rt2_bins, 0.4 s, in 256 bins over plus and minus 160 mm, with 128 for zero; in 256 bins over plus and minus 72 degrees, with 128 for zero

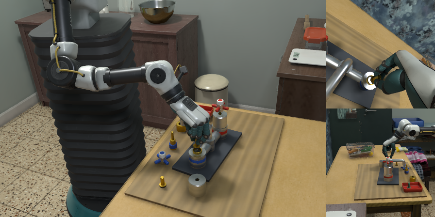R 455 -456 114, 0 0 -100, 91 -40 0, 3, tips 15 35 124, 24 53 126, 6 54 126, -10 41 60, -22 41 53. Base. Camera 512 -1253 682, -16 85 -50, 99 15 -7

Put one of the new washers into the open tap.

0 128 128 121 128 128 128 255 128 128 128 128 128 128 128 128 128 128 128 128 128 128 128 128 128 128
